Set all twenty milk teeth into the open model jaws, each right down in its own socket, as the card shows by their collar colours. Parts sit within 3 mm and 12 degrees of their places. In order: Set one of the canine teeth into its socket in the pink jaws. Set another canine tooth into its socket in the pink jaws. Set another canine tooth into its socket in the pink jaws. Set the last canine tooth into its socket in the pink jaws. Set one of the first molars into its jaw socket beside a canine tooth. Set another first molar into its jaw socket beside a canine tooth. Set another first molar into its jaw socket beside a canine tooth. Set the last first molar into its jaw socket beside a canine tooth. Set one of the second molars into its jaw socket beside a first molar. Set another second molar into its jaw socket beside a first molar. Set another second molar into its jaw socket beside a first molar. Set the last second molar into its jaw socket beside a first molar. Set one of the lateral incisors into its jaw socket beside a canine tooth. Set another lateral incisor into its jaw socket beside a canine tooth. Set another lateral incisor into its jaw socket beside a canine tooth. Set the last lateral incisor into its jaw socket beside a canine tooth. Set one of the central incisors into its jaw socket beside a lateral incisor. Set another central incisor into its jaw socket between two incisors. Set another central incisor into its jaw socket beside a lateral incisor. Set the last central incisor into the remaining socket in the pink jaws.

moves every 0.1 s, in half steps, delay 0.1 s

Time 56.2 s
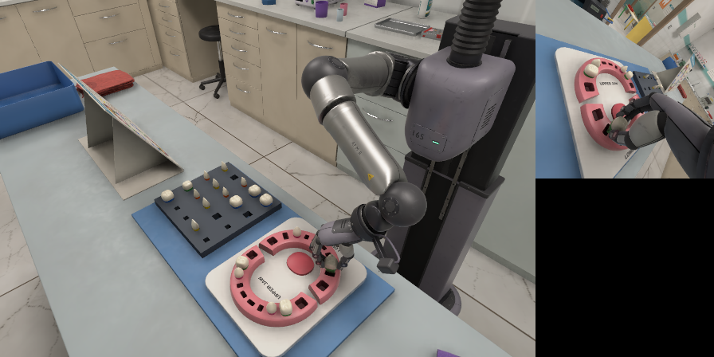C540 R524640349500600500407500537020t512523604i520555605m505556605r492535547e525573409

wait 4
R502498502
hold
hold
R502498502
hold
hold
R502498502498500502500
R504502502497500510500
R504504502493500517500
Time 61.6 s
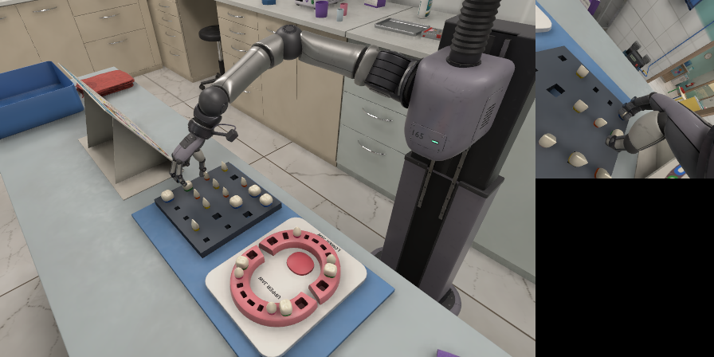C540 R443641419501600499418500443038t512514605i520564606m505564606r492534556e511581488

R476554520
R493536507
hold
hold
hold
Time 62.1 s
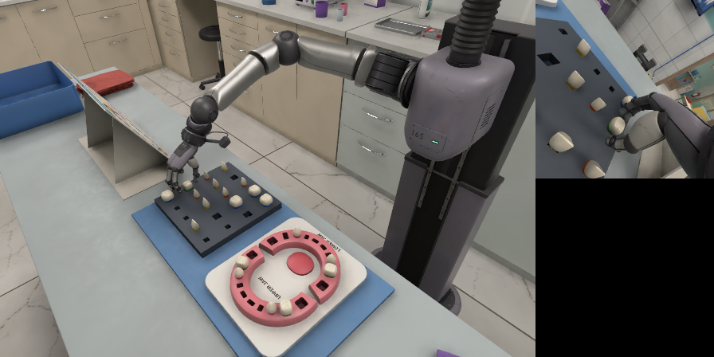C540 R439649423500600500423500436038t512514605i520564606m505564606r492534556e510584486

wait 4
R504498498
hold
hold
hold
R502500500t500505500i500495500m500495500
R502502500t500506500i500494500m500494500
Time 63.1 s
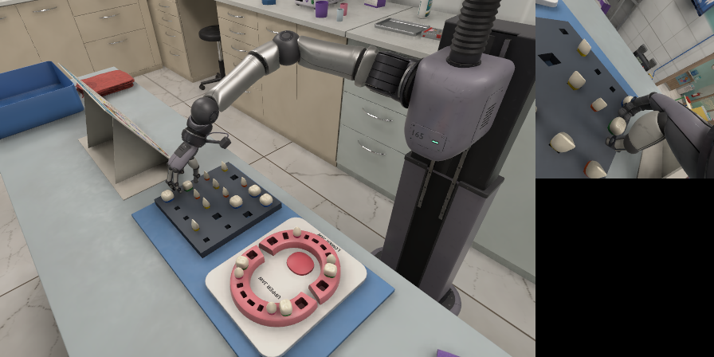C540 R439649423500600500423500436038t512514605i520564606m505564606r492534556e510584486

Rt500506500i500494500m500494500
Rt500506500i500494500m500494500
Rt500505500i500494500m500494500
R502496498t500505500i500494500m500494500
R502484498t500502499i500498499m500498499
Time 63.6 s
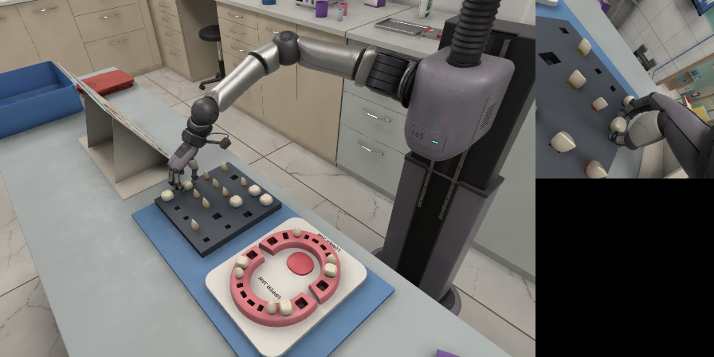C540 R439650423500600500423500436022t512521605i520555606m505556606r492534556e510584486

R504470498500498500500t501507498i499498499m500497498r500500499
R513446491500490500500t501512497i499496499m500496498r500500497
R528428479500480500500t501514497i499495499m500494498
R556430459500468500500i499494498
R583444440500458500500i499493498r500500498
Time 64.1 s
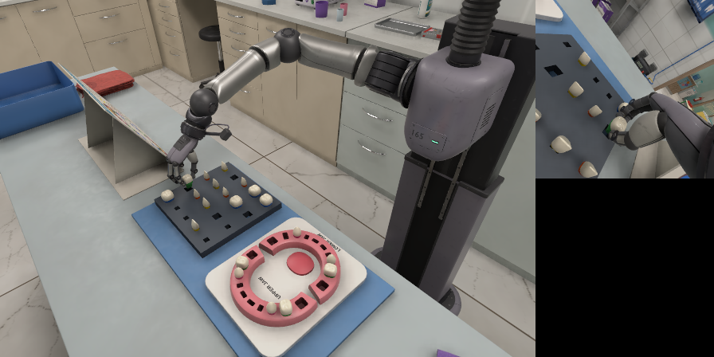C540 R441642421500600500427500432020t513522605i520555606m505555606r492534553e511583487

R604464426500452500500m500493497r500500498e505498510
R613480417500448500500r500500498e502500504
R617490417500448500500e498500496
R617496415500448500500m500494498r500500498
R619498415500448500500
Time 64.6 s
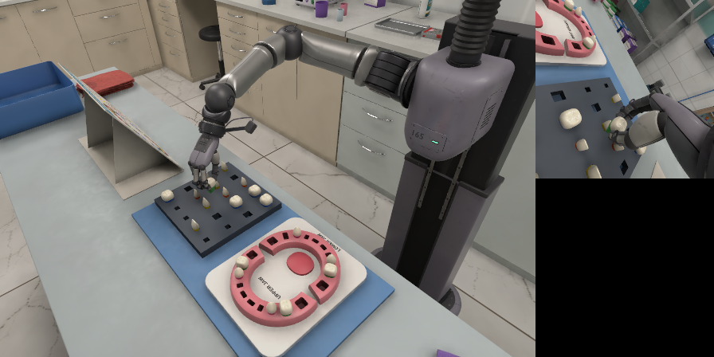C540 R460636407500600500453500412020t512522605i520554605m505555605r492534550e512582489

R619498415500448500500
R619498415500448500500r500501498
R619498415500448498500
R617500415500448498500e483486447
R615500415500448498500e482488439
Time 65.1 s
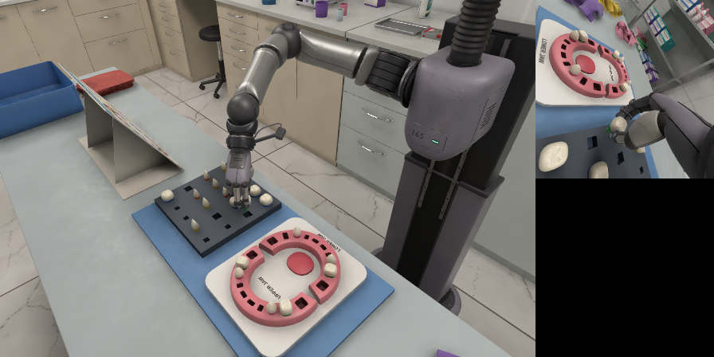C540 R483636390499600500486500401020t512522605i520554605m505555605r492535548e509578483

R609508422500452500500r499501499e482496435
R598514431500456500500
R572522449500466500500
R543524470500478500500
R521520486
